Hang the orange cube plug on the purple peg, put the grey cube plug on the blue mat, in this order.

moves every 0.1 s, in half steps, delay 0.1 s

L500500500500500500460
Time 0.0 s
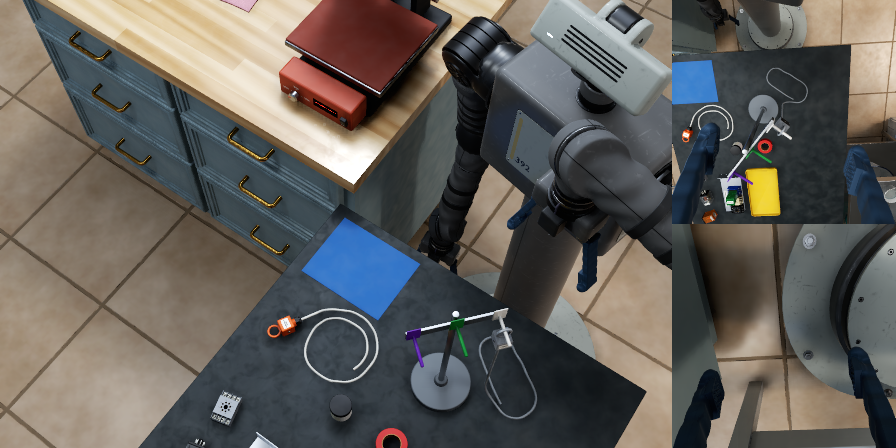C561 R552999517491599492586504449124e570916536 L573800401500600500566500424124e636767356

L497506503504496498460
L496518507511488493460
L493530512519480490460
L492540516527472486463
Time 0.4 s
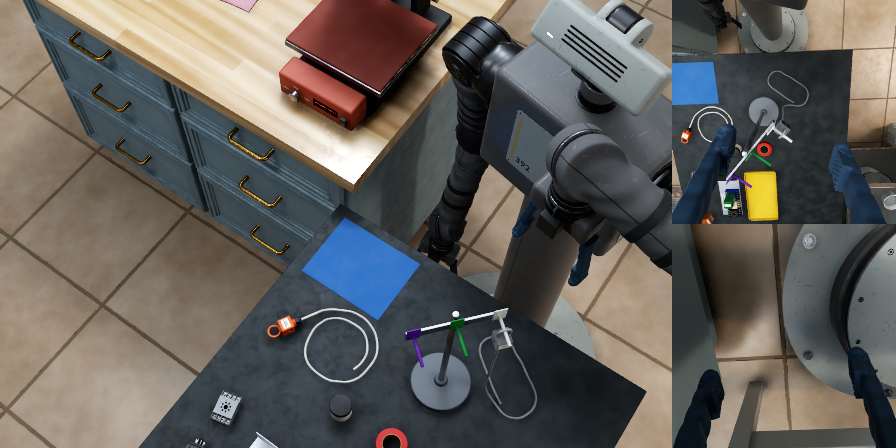C561 R552999517491599492586504449124e570916536 L573802401502600503568501427085e636768356

L489546520531468484500
L488550524532466483500
L487550528532464480500
L484550531532464480500
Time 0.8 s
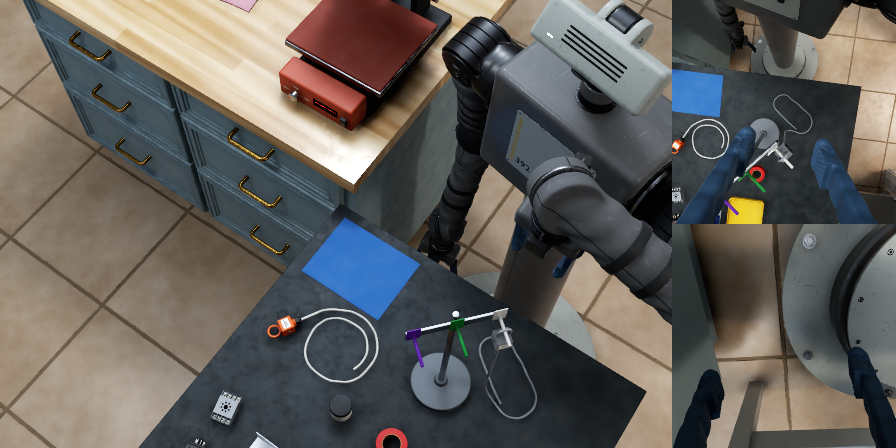C561 R552999517491599492586504449124e570916536 L571809405508598520580506440058e631776351

L483550533532462480500
L481550536529462480500
L478550542528462479500
L475550546526462478500
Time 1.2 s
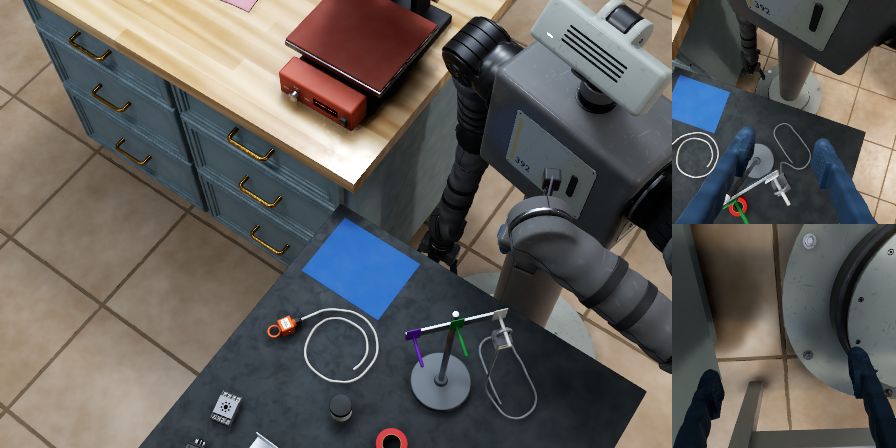C561 R552999517491599492586504449124e570916536 L568817410513592538591504459058e627786345

L469552550526460478500e476550482
L467552553525460476500
L461552556522458477500
L453554560520458475500
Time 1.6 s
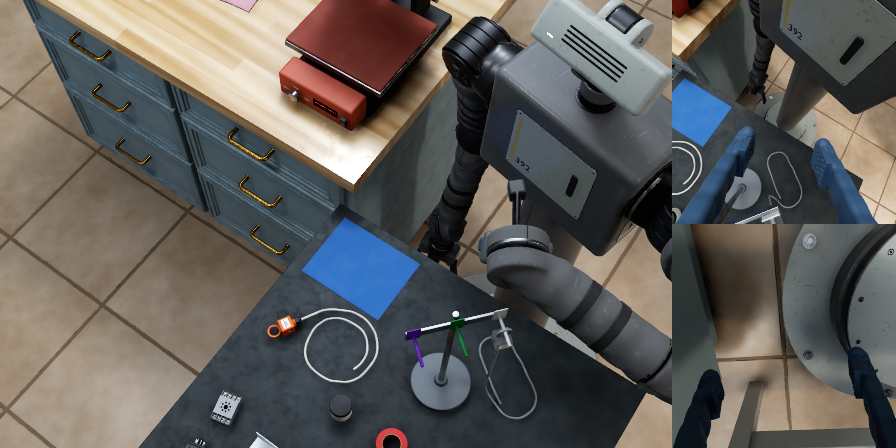C561 R552999517491599492586504449124e570916536 L564825418515584553598496479058e623794342

L448556563516458474500
L442558567514456473500
L437560570512456476500
L432560573509454476500e444528508
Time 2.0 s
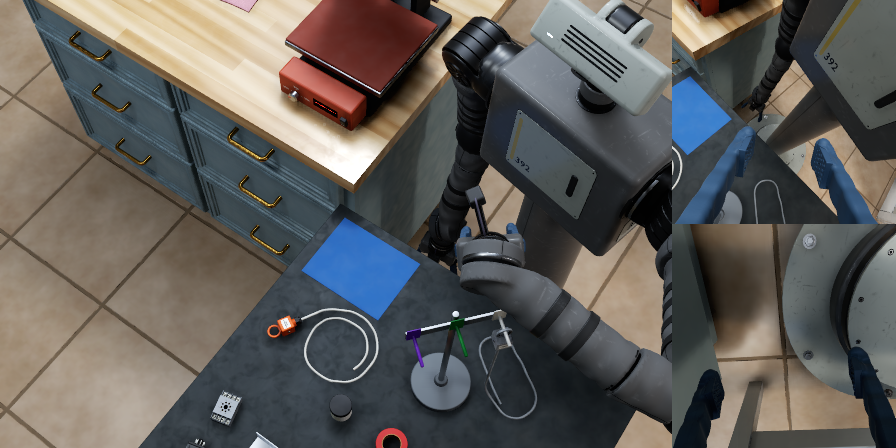C561 R552999517491599492586504449124e570916536 L555834428513577563598482501058e616801342

L425562575506454477500e438520516
L419564576503454477500
L413566576501452477500
L409568575499452479500
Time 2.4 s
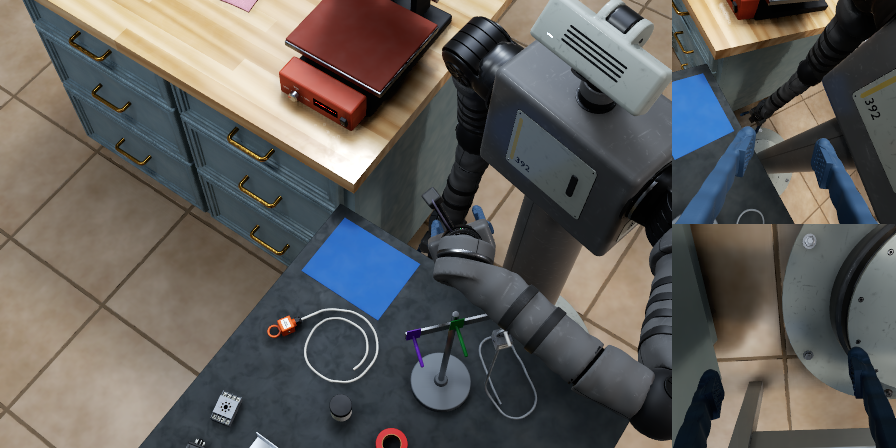C561 R552999517491599492586504449124e570916536 L544844440507573568592469524058e606805344

L405568574495452481500
L402570572493452481500
L400570568490452484500
L398572564487452484500
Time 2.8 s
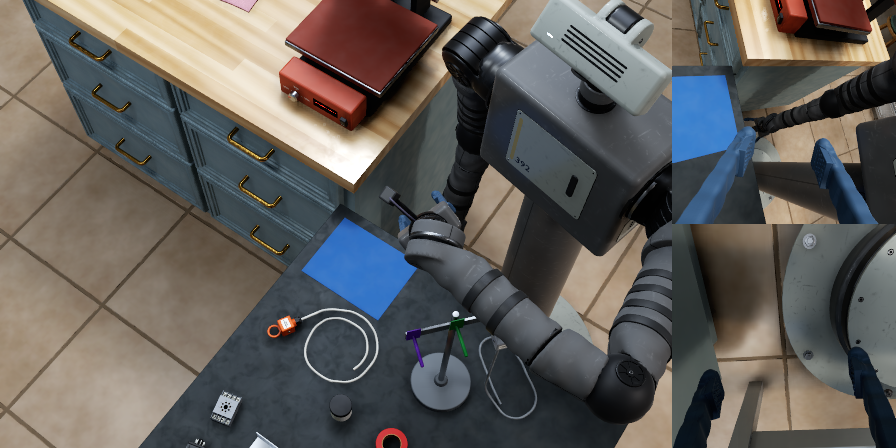C561 R552999517491599492586504449124e570916536 L527856453498575566576458550058e588806352

L396572557485450487500e417474572
L395572551483450489500e418468580
L395572543481452492500
L397574534479452493500
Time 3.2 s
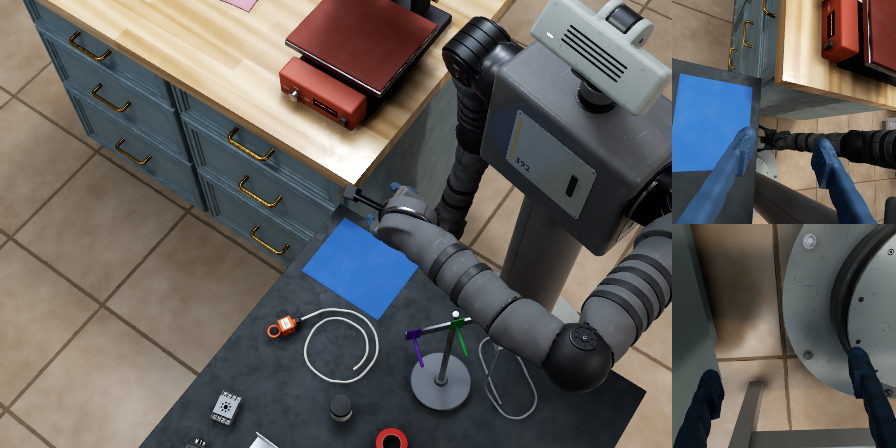C561 R552999517491599492586504449124e570916536 L513866461489580559559457568058e578804361

L397574521477452497500
L400572511476452498500
L403572498474452500500
L405570483475452502500
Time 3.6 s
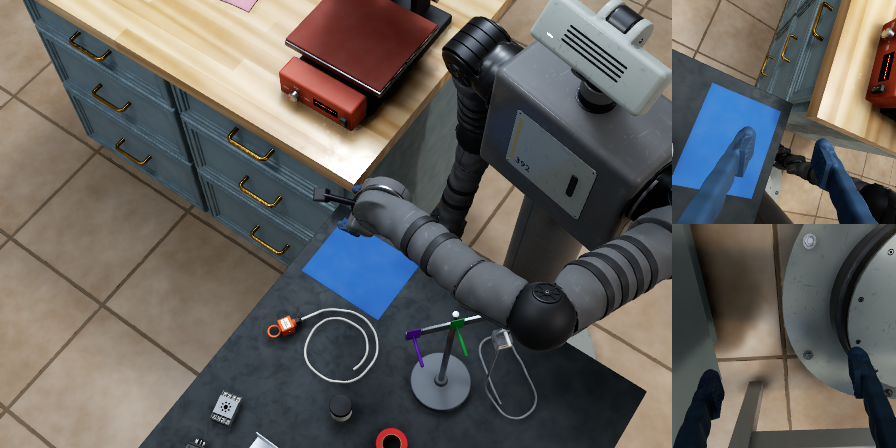C561 R552999517491599492586504449124e570916536 L497878465479587546537464585058e567800375

L410570467472454505500
L416568448472454508500
L422570431471454510500
L431570411471456513500e478500552
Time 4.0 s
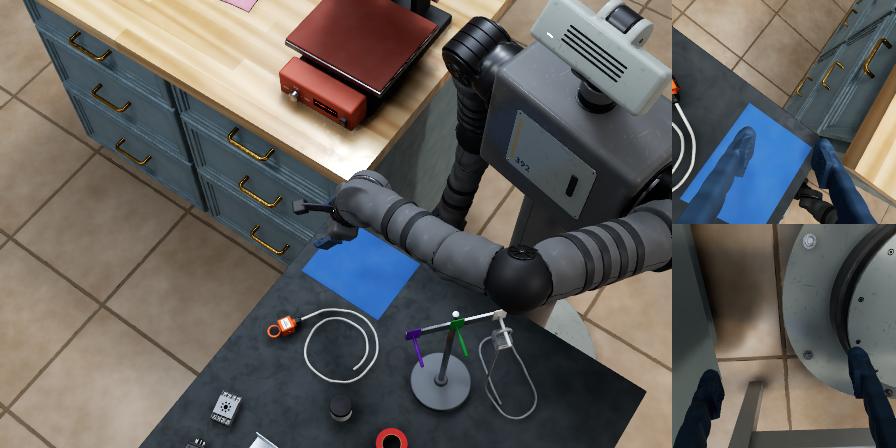C561 R552999517491599492586504449124e570916536 L483890461469591527515477596058e559797389

L440570393473458517500e483524520
L452572380473460520500e490548487
L462572370475464521500e497560466
L473572366476468519500e503568456
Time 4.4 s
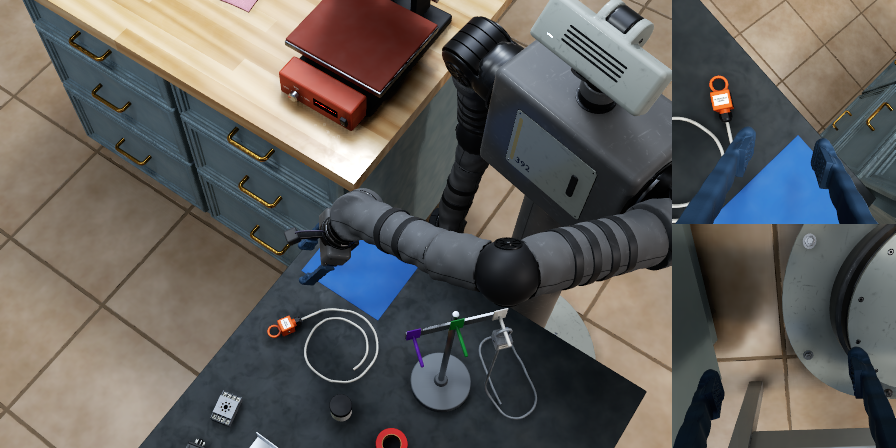C561 R552999517491599492586504449124e570916536 L474901445459591506493490599058e556800393

L476570384480476515500e501564464
L473568413485484511500e497566479
L475554448e495558491
L483534473e495538496
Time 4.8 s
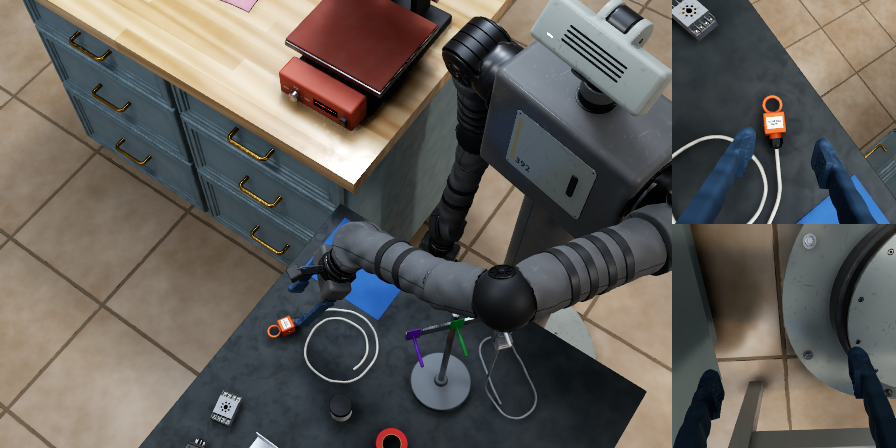C561 R552999517491599492586504449124e570916536 L470914428452587492481499598058e556813387

L492516488496498502500e497520500
hold
hold
L500500500
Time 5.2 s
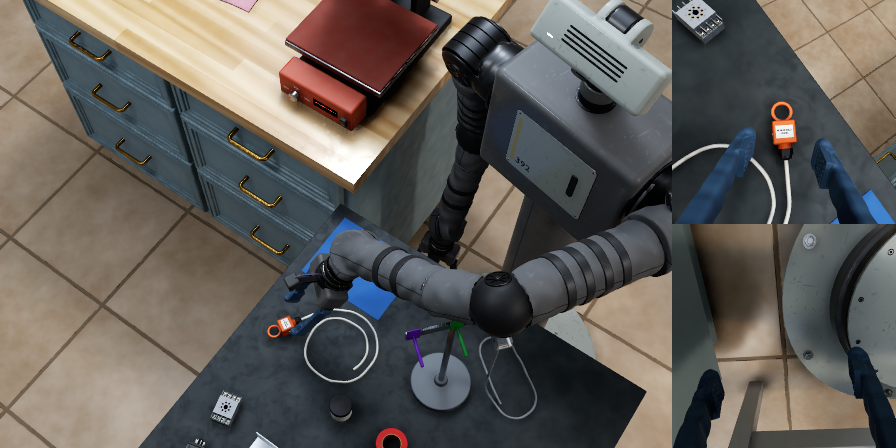C561 R552999517491599492586504449124e570916536 L469916426451587490480500598058e556816387

hold
Le497486510
Le493466528
Le490448544
Le488440555
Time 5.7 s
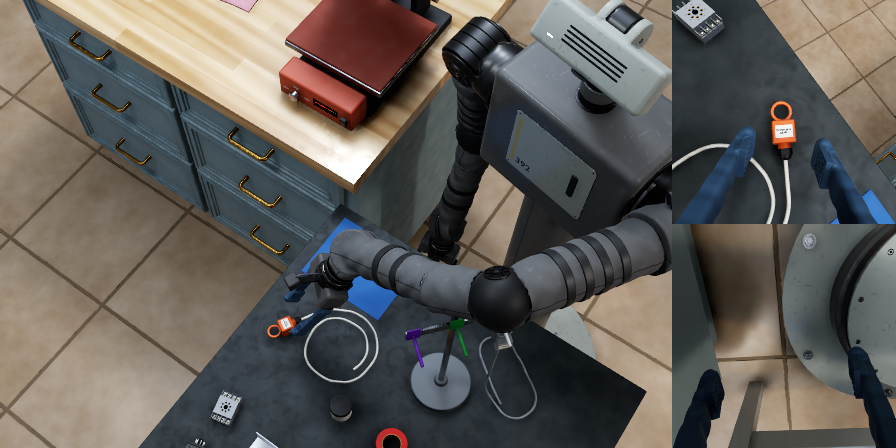C561 R552999517491599492586504449124e570916536 L469916426451587490480500598058e555814388

Le490444556
hold
hold
hold
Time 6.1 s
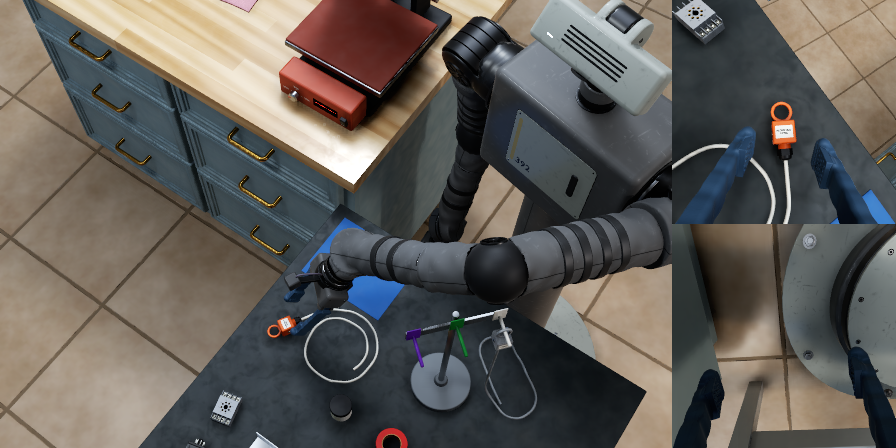C561 R552999517491599492586504449124e570916536 L469916426451587490480500598058e554806396

hold
hold
L494510498e498518493
L490520497500498500500e497534487
L490520497
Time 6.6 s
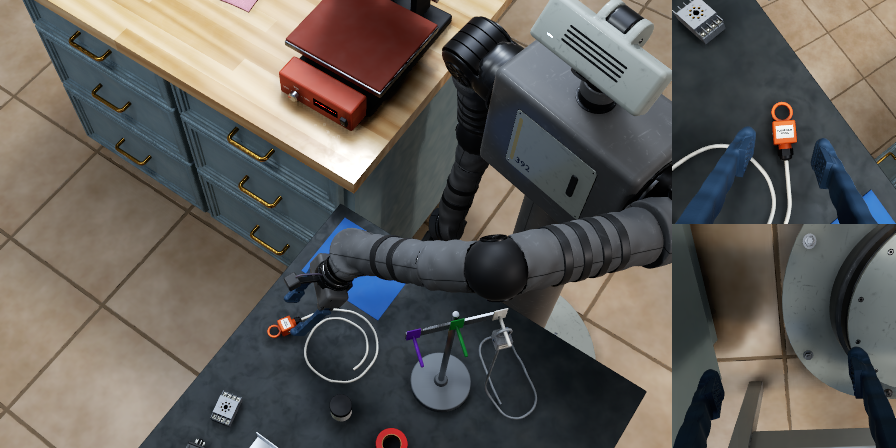C561 R552999517491599492586504449124e570916536 L468916426451587490480500598058e553805397

L494514498
hold
hold
hold
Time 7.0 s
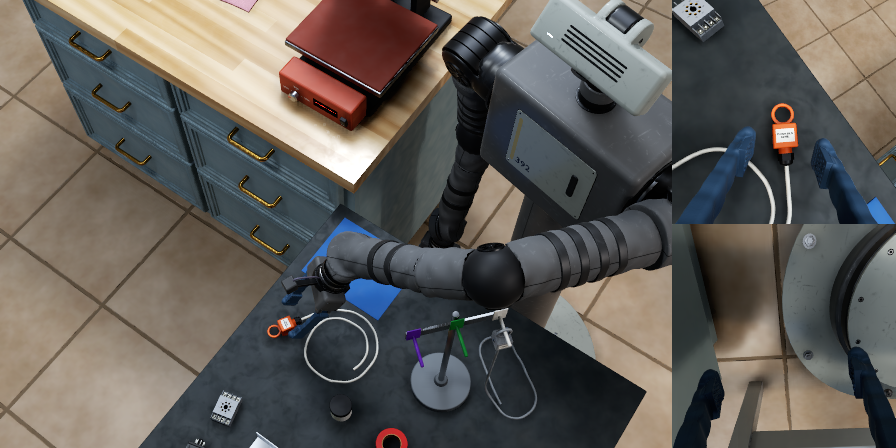C561 R552999517491599492586504449124e570916536 L467918426451587490479500598058e553809396

hold
Le499494504
Le496484517
Le496474530
hold
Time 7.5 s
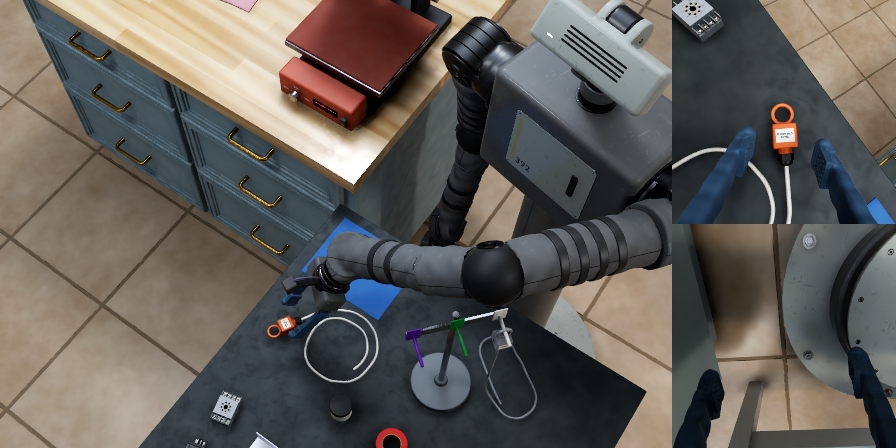C561 R552999517491599492586504449124e570916536 L467918426451587490479500598058e553809397

hold
hold
hold
L498502499
L487520497
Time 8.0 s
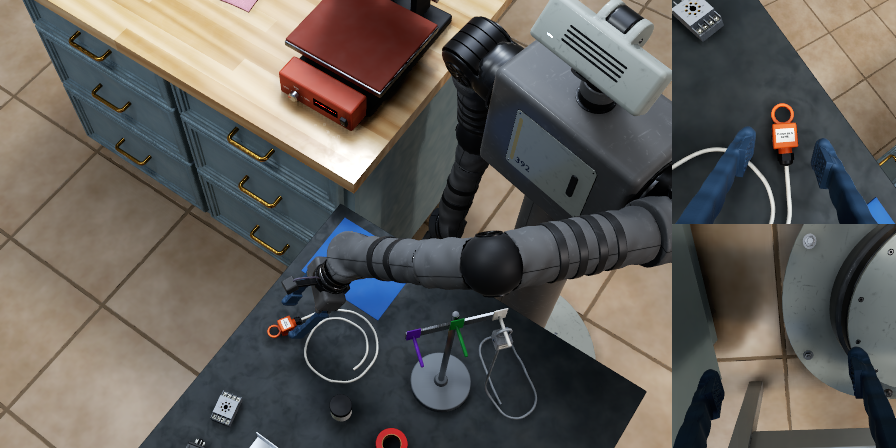C561 R552999517491599492586504449124e570916536 L467918426451587490479500598058e552806400

L478538495e492554491
L475544495e492564488
L478540495e496560486
L485524496
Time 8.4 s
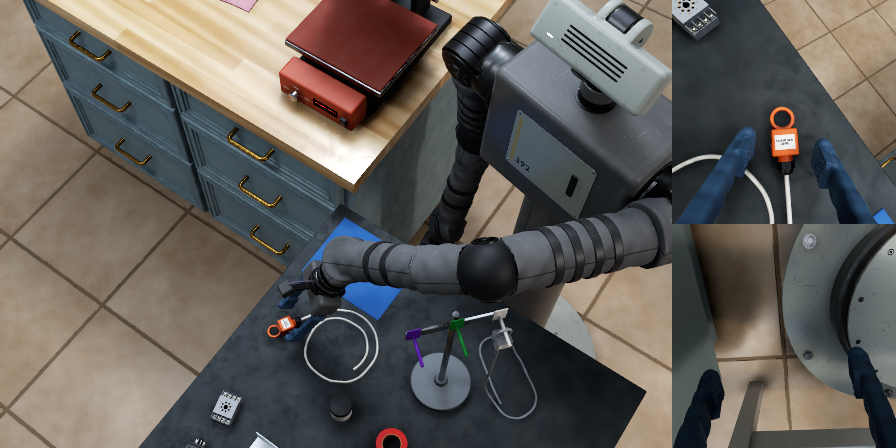C561 R552999517491599492586504449124e570916536 L465923425451587490479500598058e551812399

hold
hold
L498502499500500500460
L500502500500500500460
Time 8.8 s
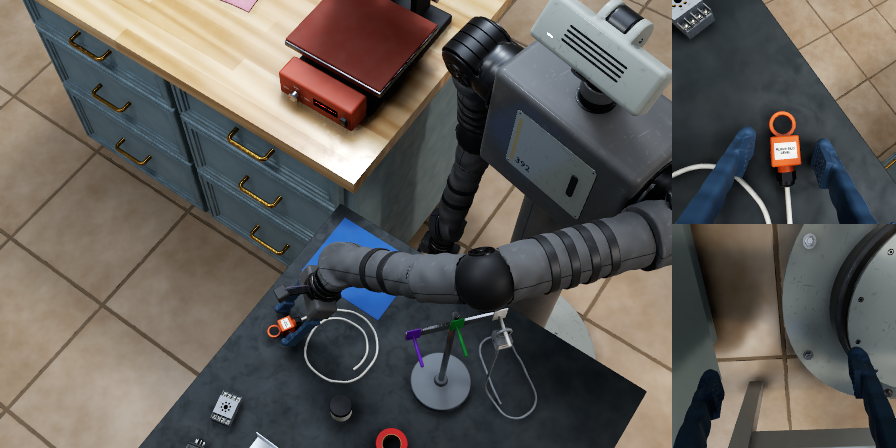C561 R552999517491599492586504449124e570916536 L463926425451587490479500598058e551817398

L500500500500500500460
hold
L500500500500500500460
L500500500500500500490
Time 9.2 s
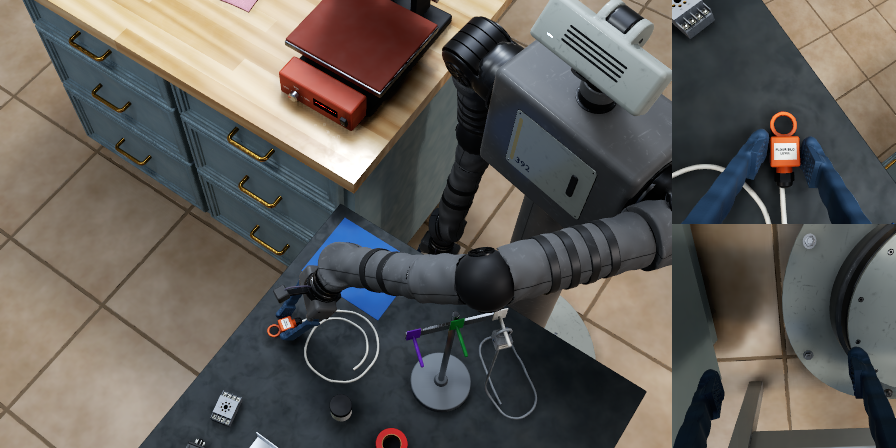C561 R552999517491599492586504449124e570916536 L463926425451587490479500598027e551817398

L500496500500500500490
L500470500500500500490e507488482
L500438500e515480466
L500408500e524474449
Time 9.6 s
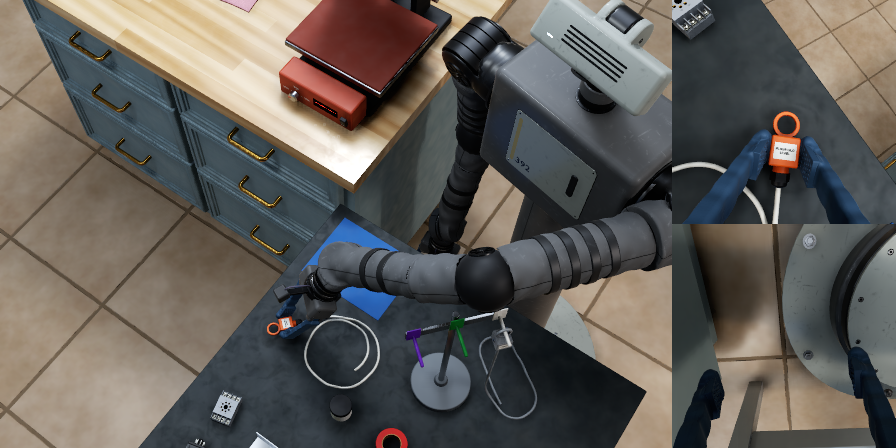C561 R552999517491599492586504449124e570916536 L463925425451587489479500598027e551817398

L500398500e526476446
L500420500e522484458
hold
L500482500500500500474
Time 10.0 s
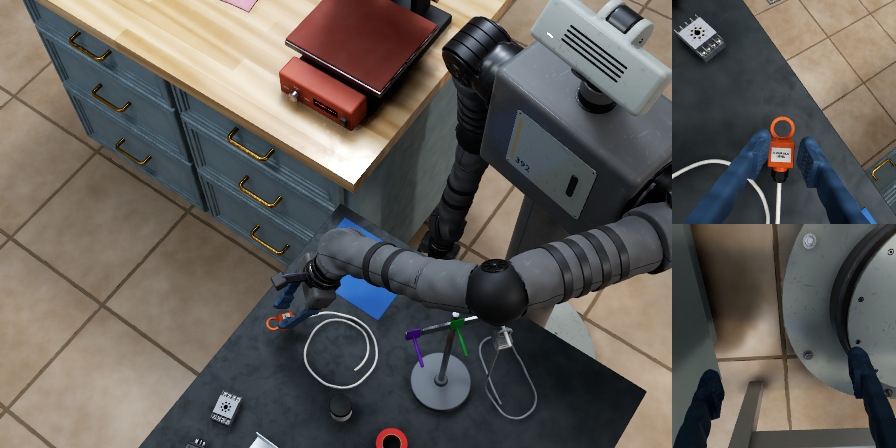C561 R552999517491599492586504449124e570916536 L463911425451587489479500598026e555813390

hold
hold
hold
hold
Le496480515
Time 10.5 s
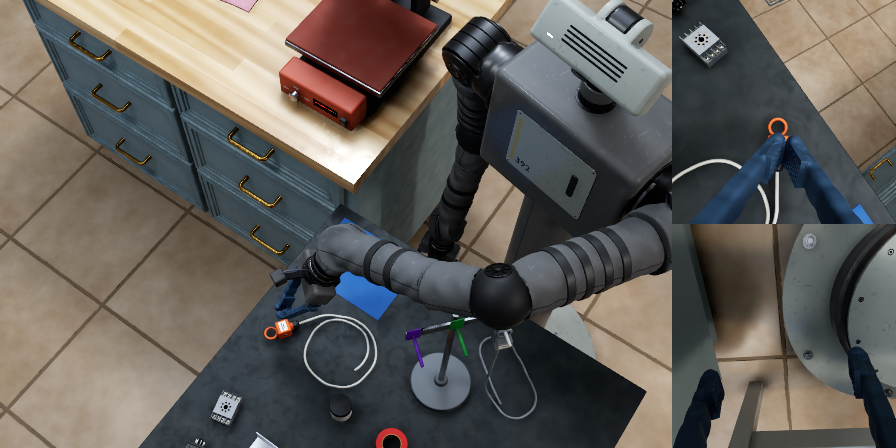C561 R552999517491599492586504449124e570916536 L463908425451587489479500598000e555813389

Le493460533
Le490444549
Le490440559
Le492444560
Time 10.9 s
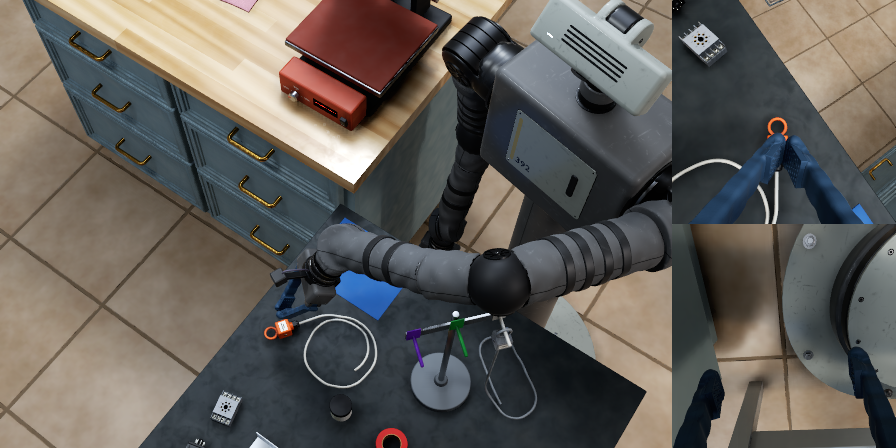C561 R552999517491599492586504449124e570916536 L463909425451587489479500598000e554808393

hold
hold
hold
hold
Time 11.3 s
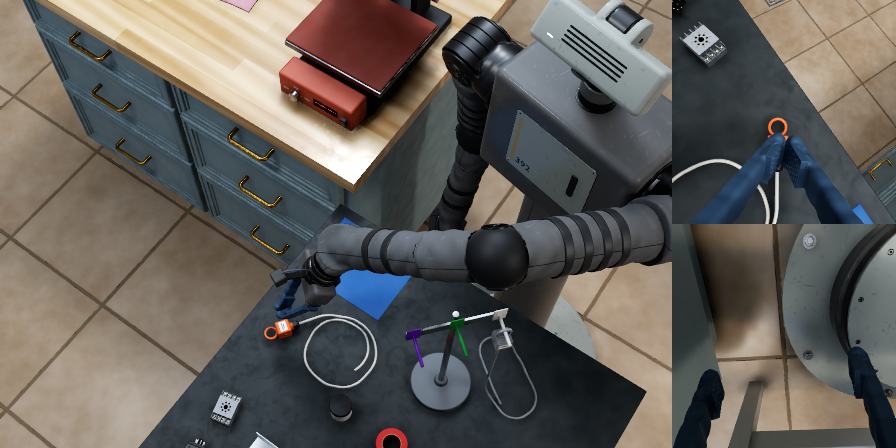C561 R552999517491599492586504449124e570916536 L463908425451587489479500598000e553801400

hold
L504524498500504497540e499524486
L507548495501508496540e498552467
L511570493502510494540e500578453
L509572492501510496540e502586450
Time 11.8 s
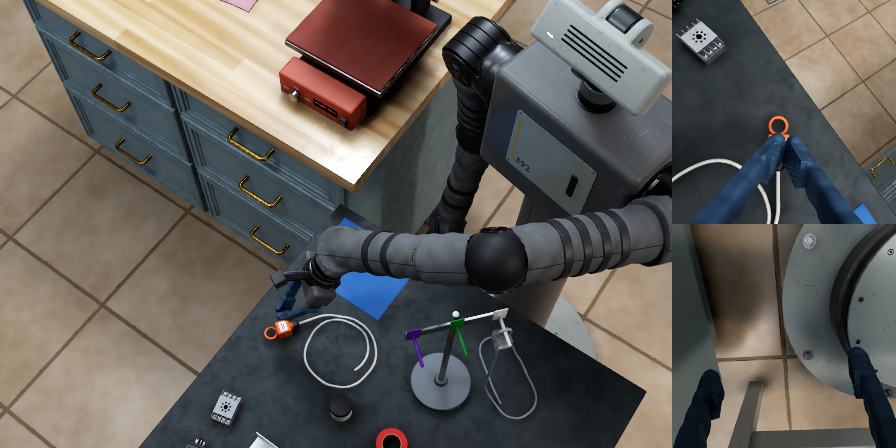C561 R552999517491599492586504449124e570916536 L463911425452587490481500598000e553804399

L507556495503508497540
L504532495501504498540
L501512498500502500540
L502504501500500500524
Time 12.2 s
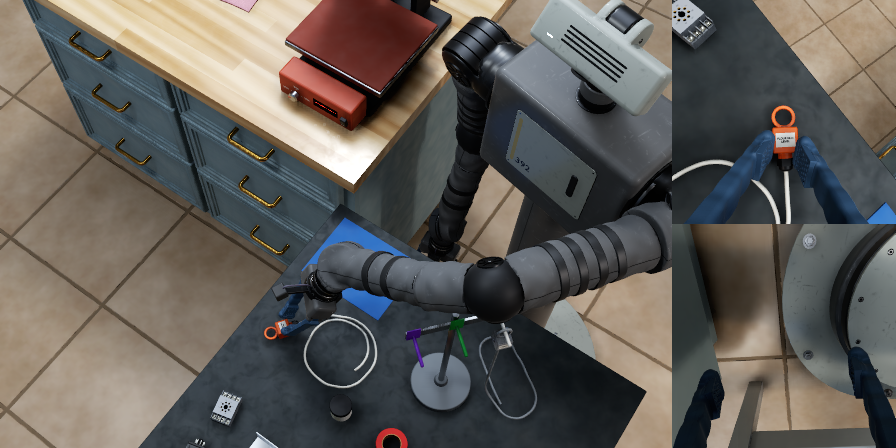C561 R552999517491599492586504449124e570916536 L464921423454588493485500599034e553815392

hold
hold
L500500500
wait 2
Le498492509
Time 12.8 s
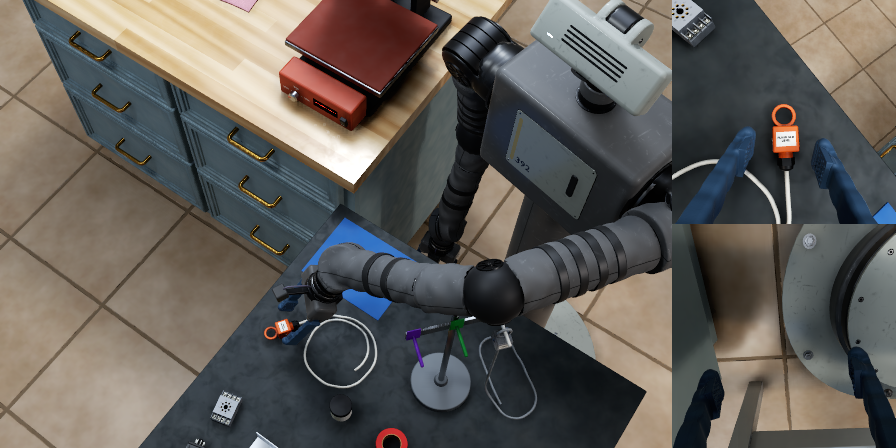C561 R552999517491599492586504449124e570916536 L465921424454588493485500599058e553816392

Le494476523
Le491464539
Le489458548
Le490464544
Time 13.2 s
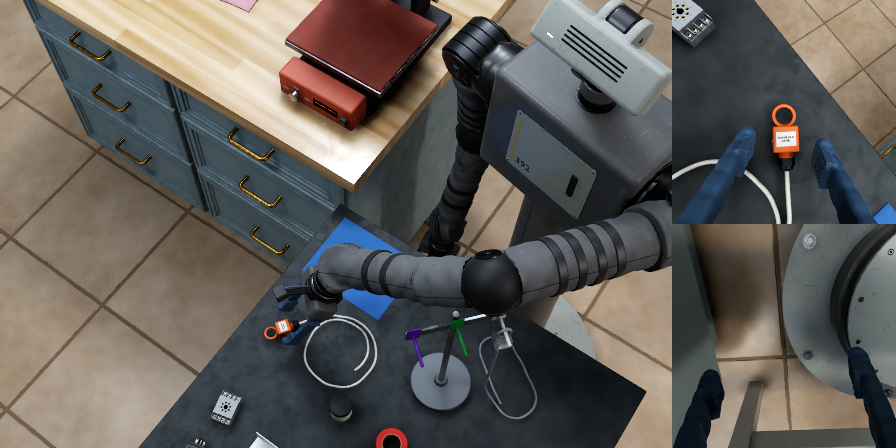C561 R552999517491599492586504449124e570916536 L465921424453588494486500599058e552811397

hold
hold
hold
hold
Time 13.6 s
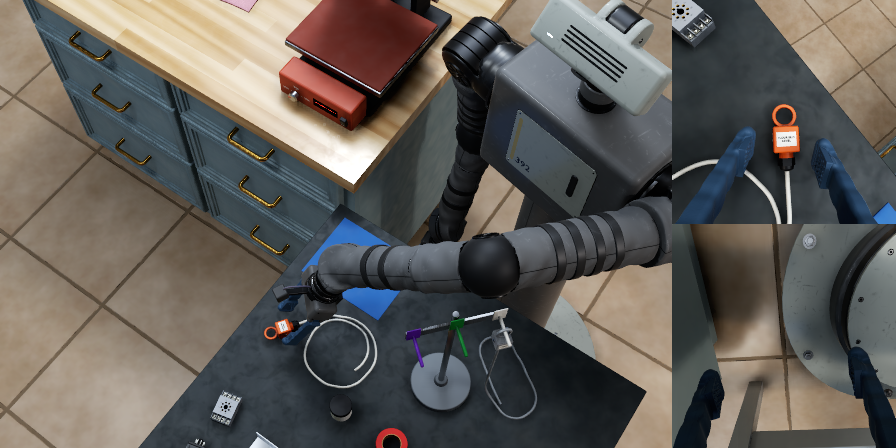C561 R552999517491599492586504449124e570916536 L465921423454588493485500599058e552809400

hold
L492514501500498500500e497524497
L484528500500496500500e495546493
L481536498e494556492
L485532496e496548492
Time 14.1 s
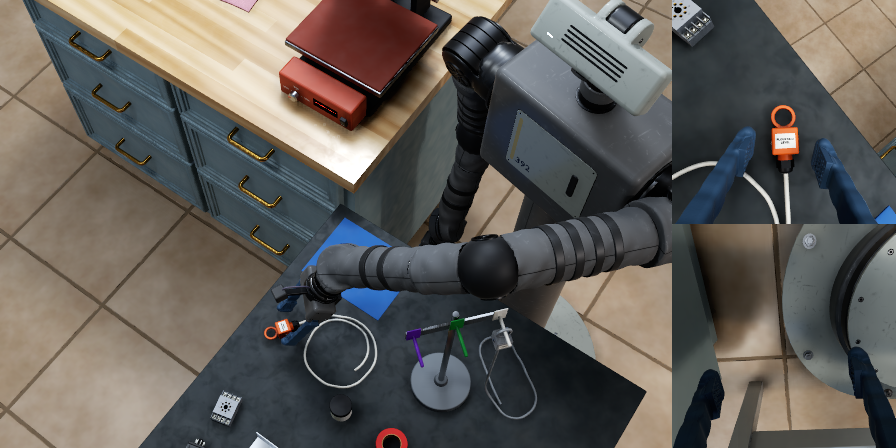C561 R552999517491599492586504449124e570916536 L464923424454588493485500599058e551811400

L490520497e498532493
hold
hold
L500500500500500500460
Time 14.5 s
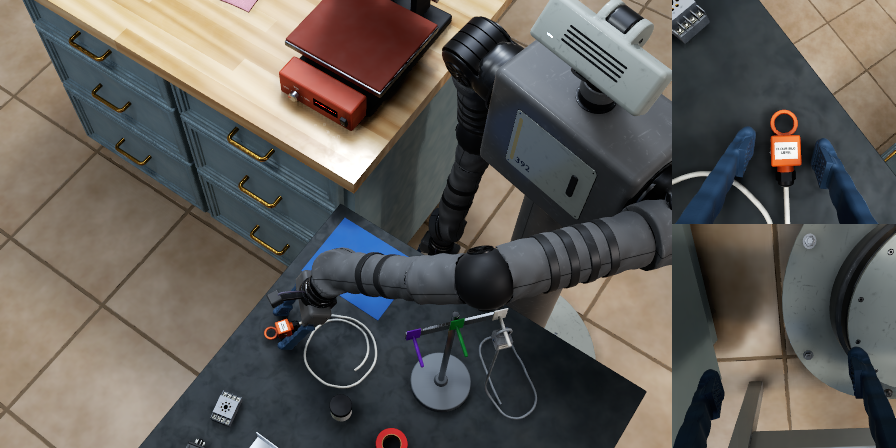C561 R552999517491599492586504449124e570916536 L462927423454588493484500599058e551817399

L500500500500500500460
L500500500500500500460
L500500500500500500460
L500500500500500500472
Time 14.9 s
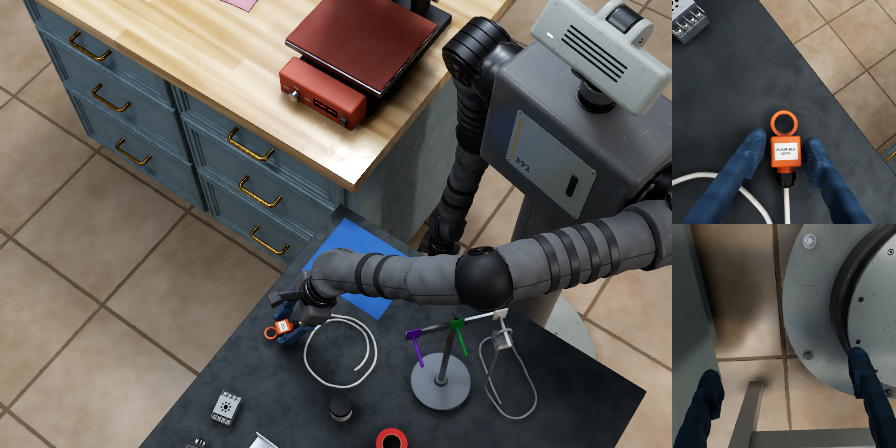C561 R552999517491599492586504449124e570916536 L462927423454588493484500599028e551818399

hold
L500496500
L500476500e506492487
L500450500e513484469
L500422500e520476457
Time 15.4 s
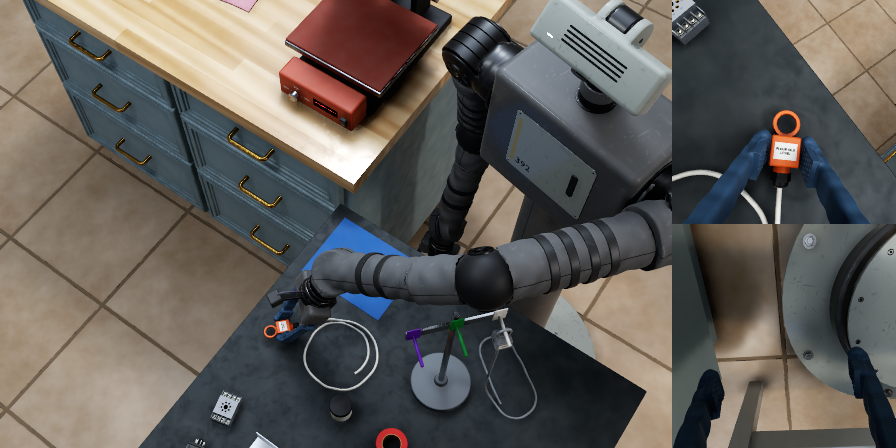C561 R552999517491599492586504449124e570916536 L462926423454588493484500599027e551817398

L500408500e523472454
L498426499e518478466
L500456500e511488480
Le504496493
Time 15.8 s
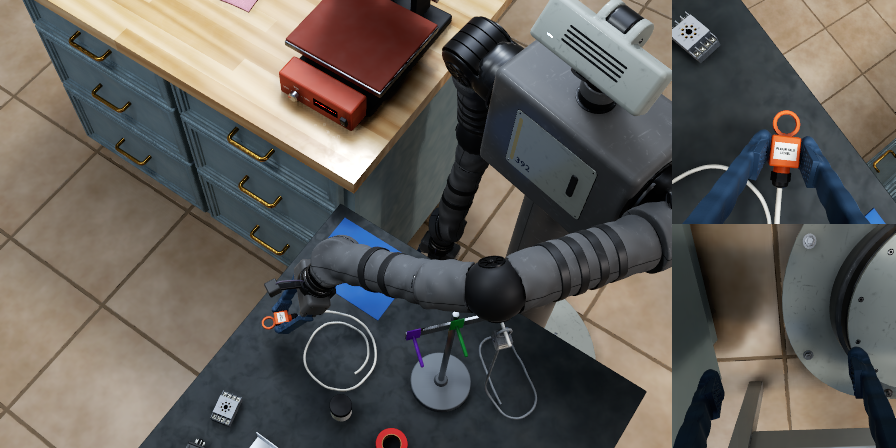C561 R552999517491599492586504449124e570916536 L462913423454588492484500599027e554813392

hold
hold
hold
L507472485497508495500e511494478
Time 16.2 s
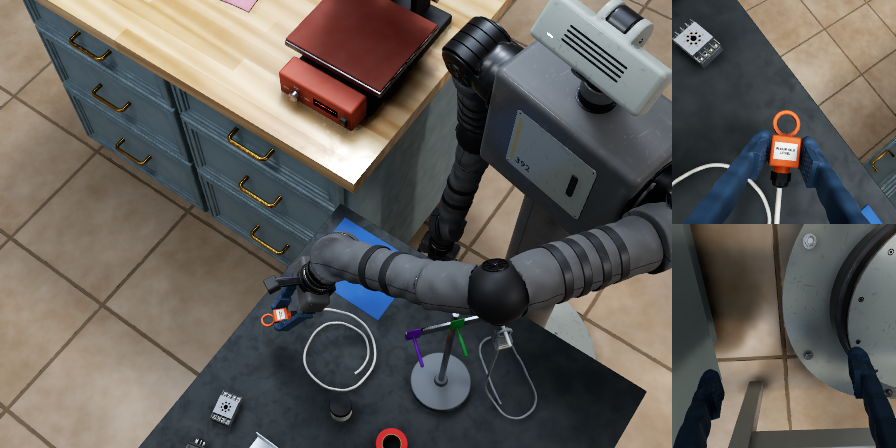C561 R552999517491599492586504449124e570916536 L462911423454588493484500599027e554813391

L515442466492518488500e522478464
L525410445490528481500
L534390434488536477500
L540380429491542477500
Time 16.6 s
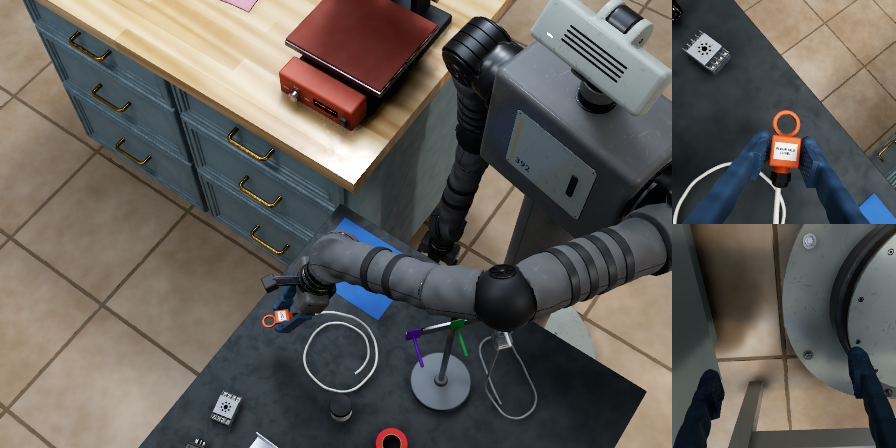C561 R552999517491599492586504449124e570916536 L463904419457590493491504600027e557810386

L544378428495546481500
L546390429508546491500
L549404434517544501500
L547424440527542512500
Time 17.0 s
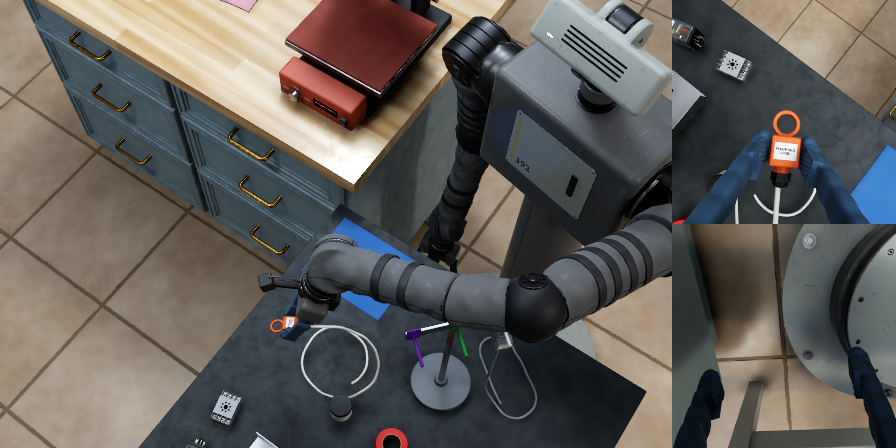C561 R552999517491599492586504449124e570916536 L470886408465594498515507599027e566800377

L546438447533538517500
L543452455535534521500
L542460459538532523500
L541464463539528525500
